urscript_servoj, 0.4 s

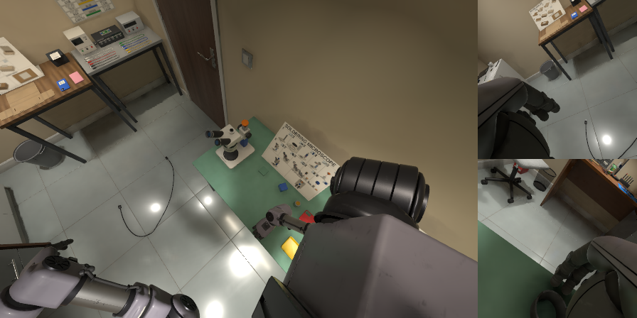R joints -32 -2 80 47 -49 -108, 80 -140 22, 0 0 -100, 27 96 0, 54, tips 15 12 124, 24 81 125, 5 81 125, -14 82 122, -35 82 110. L joints 26 -2 108 -2 -96 -1, 565 262 487, 0 0 -100, -100 0 0, 96, tips 15 12 123, 26 -105 124, 5 -106 125, -16 -106 122, -40 -102 103. Torso joints 747. Base. Head -57 66. Camera 192 -51 1057, 22 -35 -91, -84 -54 0
servoj([-0.5517, -0.0434, 1.3973, 0.8257, -0.8533, -1.8835]) # right
rq_move(112) # right
set_thumb([0.015, 0.012, 0.124]) # right
set_index([0.024, 0.081, 0.125]) # right
set_middle([0.005, 0.081, 0.125]) # right
set_ring([-0.014, 0.082, 0.122]) # right
set_little([-0.035, 0.082, 0.110]) # right
servoj([0.4459, -0.0318, 1.8812, -0.0312, -1.6800, -0.0099]) # left
rq_move(0) # left
set_thumb([0.015, 0.012, 0.123]) # left
set_index([0.026, -0.105, 0.124]) # left
set_middle([0.005, -0.106, 0.125]) # left
set_ring([-0.016, -0.106, 0.122]) # left
set_little([-0.040, -0.102, 0.103]) # left
set_torso([0.747])
set_base([0.000, 0.000, 0.0000])
set_head([-1.0030, 1.1454])

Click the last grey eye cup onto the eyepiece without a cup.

servoj([-0.5394, -0.0430, 1.3692, 0.8358, -0.8421, -1.8986]) # right
rq_move(116) # right
set_thumb([0.015, 0.014, 0.124]) # right
set_index([0.023, 0.080, 0.125]) # right
set_middle([0.005, 0.080, 0.125]) # right
set_ring([-0.014, 0.080, 0.122]) # right
set_little([-0.035, 0.081, 0.110]) # right
set_base([0.000, 0.000, -0.0001])
